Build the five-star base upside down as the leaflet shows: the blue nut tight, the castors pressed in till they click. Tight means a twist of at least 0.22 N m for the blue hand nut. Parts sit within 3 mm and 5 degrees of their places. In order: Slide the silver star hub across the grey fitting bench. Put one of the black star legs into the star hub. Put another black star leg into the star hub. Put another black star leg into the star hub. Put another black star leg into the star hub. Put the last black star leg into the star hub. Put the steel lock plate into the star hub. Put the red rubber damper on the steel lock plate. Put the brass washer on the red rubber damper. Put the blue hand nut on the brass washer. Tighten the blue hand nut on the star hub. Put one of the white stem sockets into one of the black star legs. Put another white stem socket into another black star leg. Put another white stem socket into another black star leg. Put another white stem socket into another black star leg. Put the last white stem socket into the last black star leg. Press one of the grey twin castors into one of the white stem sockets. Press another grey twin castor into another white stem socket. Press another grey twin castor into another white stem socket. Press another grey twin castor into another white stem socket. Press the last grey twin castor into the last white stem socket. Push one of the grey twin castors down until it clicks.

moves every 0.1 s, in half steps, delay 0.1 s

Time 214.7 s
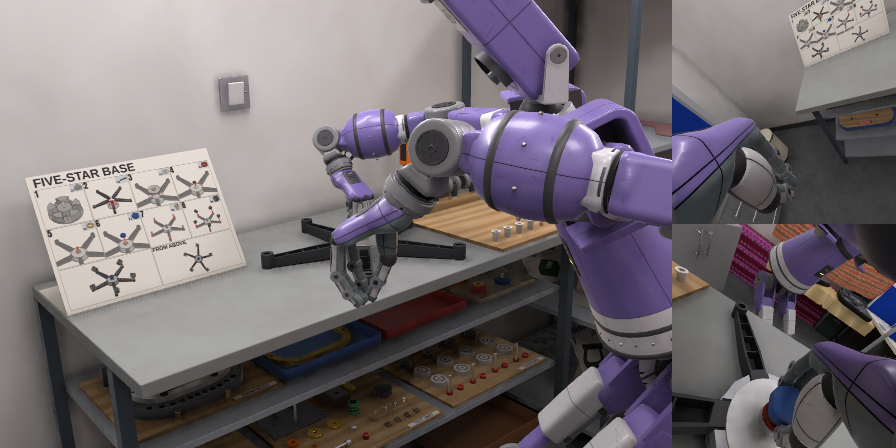C517 R509633666502600500547499412024t507525622i524564624m508565625r490542557e562574669 L508594469500600500595500470000t514459623i522450625m504450625r487449622e595556424

R499516508504608502500t514537486m496478490
R499518508504610502500t512537486m496479491
R501516509504610502500
R501518509504608502500
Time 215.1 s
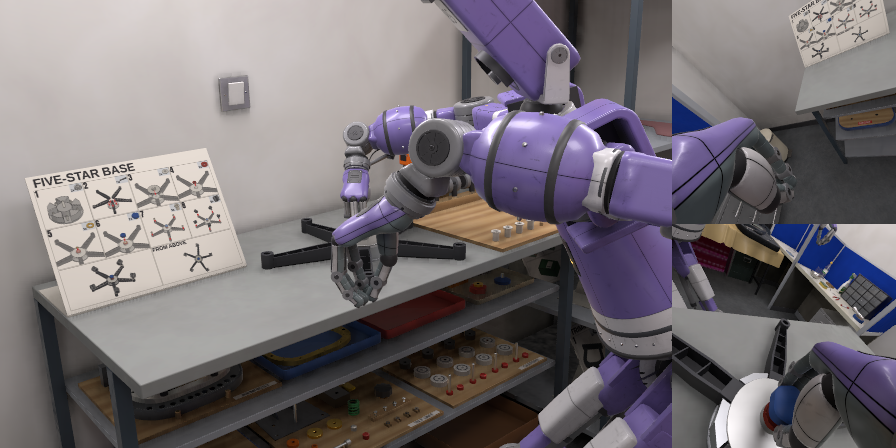C517 R509634666502600500473500404024t508525622i524563624m507565625r490543556e580572675 L508594469500600500595500470000t514459623i522450625m504450625r487449622e595556424

R502518510504608500500
R502518510504610500500
R502518512504604500500
R502516510502576501500
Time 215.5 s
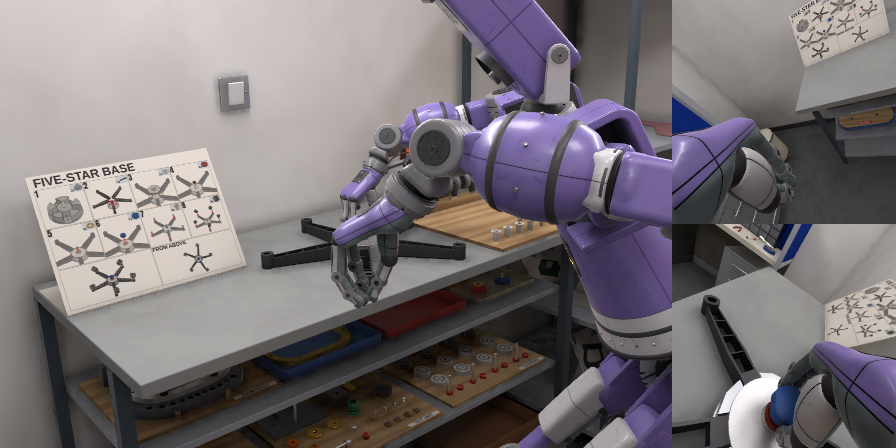C517 R509634666502600500414502450023t505526622i524562624m510565625r490543556e598567675 L508594469500600500595500470000t514459623i522450625m504450625r487449622e595556424

R502516510502536501500
hold
hold
Rt512535488i497484494
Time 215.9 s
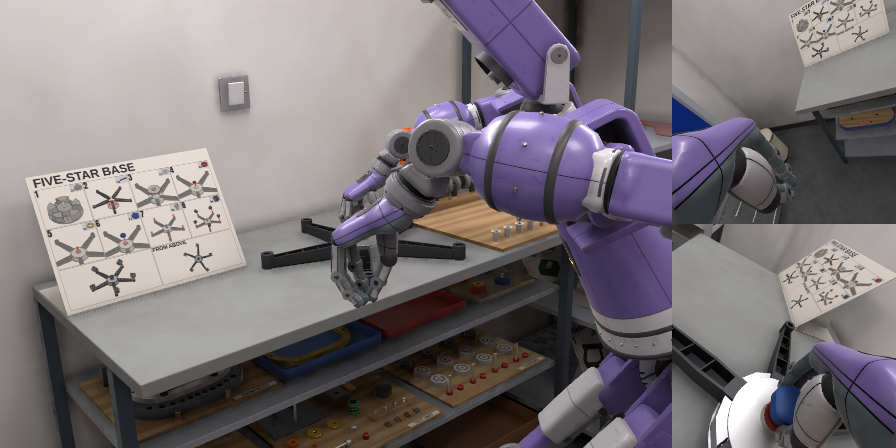C517 R509634666500600499402500481022t506526622i524562624m509565625r490543556e602564675 L508594469500600500595500470000t514459623i522450625m504450625r487449622e595556424

R502512510t506517496i499492498m498490497
R502508510t500499500i500500501m500500501
R502506510i500501500m500501500
R503502508t500499500i499501500m500502500
R502494510503502499500t500499500i499501500m500502500
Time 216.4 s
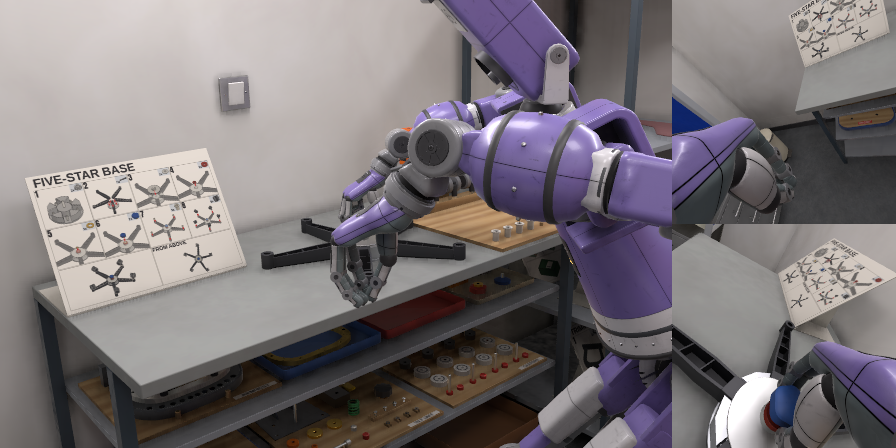C517 R509634666501600500402501481026t505524622i525564625m510566625r490543556e602564675 L508595470500600500595500470000t514459623i522450625m504450625r487449622e595556424

R502484510t500497500i499502500m500503500
R502476510t504492501i499510499m500511499r500498504
R501470509502496501500t507488502i499515499m499514500r500497506
R499478506501474503500t507492502i499514499m499513499r500497507
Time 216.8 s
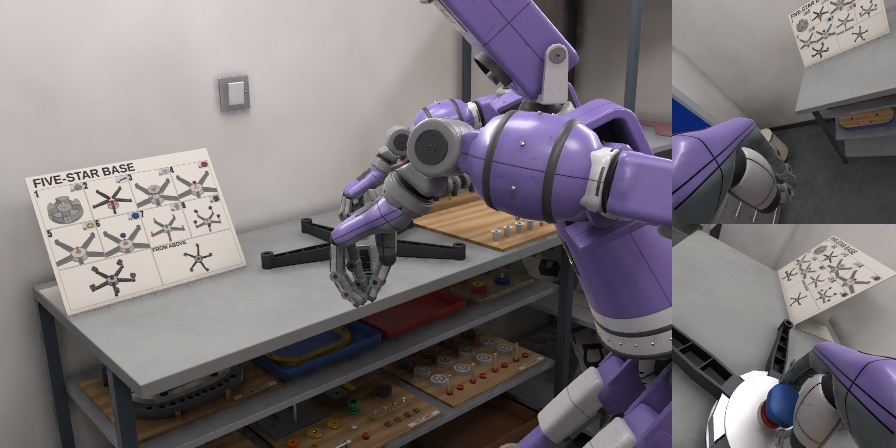C517 R509632667502600500402502482036t506520622i524572626m510572626r490542557e603564675 L508594470500600500595500470000t514459623i522450625m504450625r487449622e595556424

R501492503500448500500t505496501i499508500m497506500r500499506
R499500502500424500500t503499500i500500501m498501500
R499500502500408500500t502500500m498498500
R500500500498400499500i500497500r500500501
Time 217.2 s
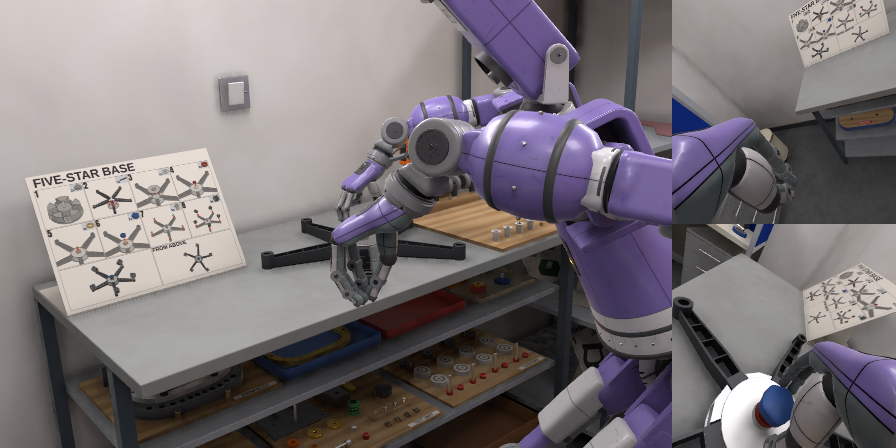C517 R509629668501600501413502451056t514512624i523585625m507583625r490540565e600565675 L508594470500600500595500470000t514459623i522450625m504450625r487449622e595556424

R498500499498396499500i500498500
R498502499500394500500
R500502500501394498500e397520487
R500502500502394496500
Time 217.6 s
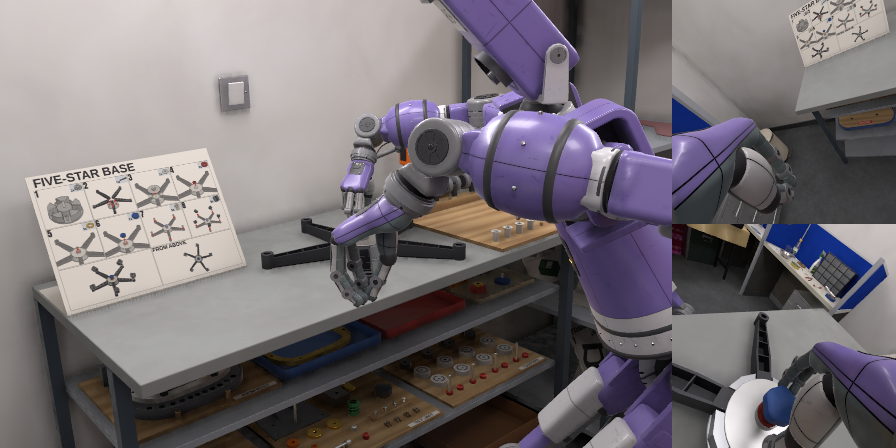C517 R509629668500600500469500405054t515512624i523581625m506582625r490540566e583571675 L508594470500600500595500470000t514459623i522450625m504450625r487449622e595556424

R499500502501394498500
R500502500501396498500
R500502500503396497500
R500502500503396497500e439488474
